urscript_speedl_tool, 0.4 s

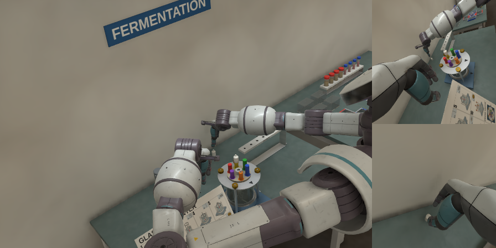R -2 1268 1714, -23 97 1, 8 1 100, 20, tips 21 30 153, 23 86 155, 8 55 93. L -52 1046 1184, -1 100 -1, -17 -1 -99, 30, tips 22 -33 153, 34 -84 155, 9 -83 154. Base. Camera 1378, -7 55 83, 99 12 0

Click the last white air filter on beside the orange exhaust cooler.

speedl(in_tool([-0.005, 0.024, 0.057, -0.06, 0.02, 0.23]), a=5) # right
rq_move(213) # right
set_thumb([0.000, 0.000, 0.000]) # right
set_index([0.000, 0.000, 0.000]) # right
set_middle([0.000, 0.000, 0.000]) # right
speedl(in_tool([0.000, 0.000, 0.000, 0.00, 0.00, 0.00]), a=5) # left
rq_move(190) # left
set_thumb([0.000, 0.000, 0.000]) # left
set_index([0.000, 0.000, 0.000]) # left
set_middle([0.000, 0.000, 0.000]) # left
set_base([0.000, 0.000, 0.000])
